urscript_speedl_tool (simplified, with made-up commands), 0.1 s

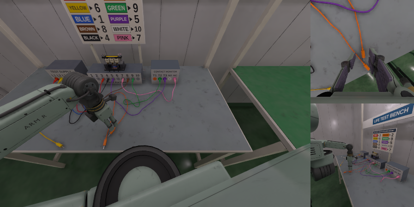R -221 456 234, 0 100 0, 83 0 -56, 36. Base. Head -18 52. Camera 524, 0 79 62, 100 0 0

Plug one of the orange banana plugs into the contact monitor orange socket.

speedl(in_tool([-0.003, -0.001, 0.051, 0.00, 0.01, 0.16]), a=5)
rq_move(197)
set_base([0.000, 0.000, 0.00])
set_head([0.00, 0.00])
